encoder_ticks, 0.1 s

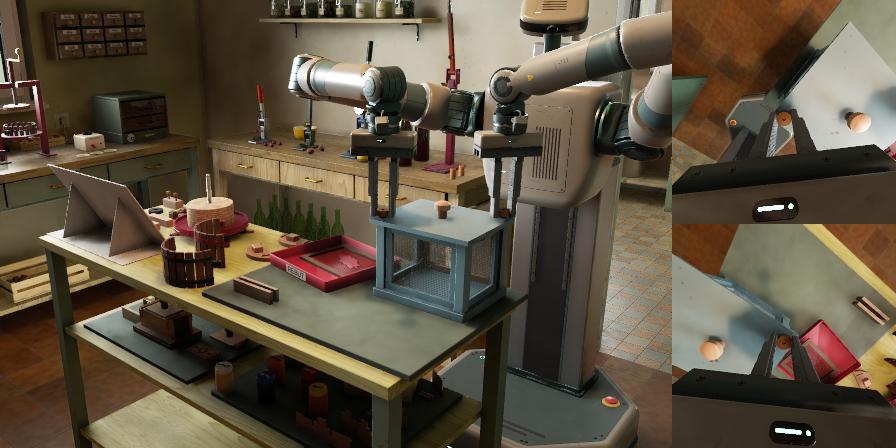R joints 108 30 -95 104 -74 91 -132, 574 -117 205, 0 0 -100, 42 -91 0, 26. L joints 127 26 -110 128 116 -69 139, 421 79 204, 0 -1 -100, 74 -67 0, 25. Torso joints 539. Base. Camera 1662 681 611, -72 -62 -31, -65 76 -1
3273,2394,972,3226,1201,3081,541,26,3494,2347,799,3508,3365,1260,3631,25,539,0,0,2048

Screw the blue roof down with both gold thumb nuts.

3287,2393,953,3225,1210,3067,746,20,3466,2356,831,3508,3354,1232,3434,19,539,0,0,2048
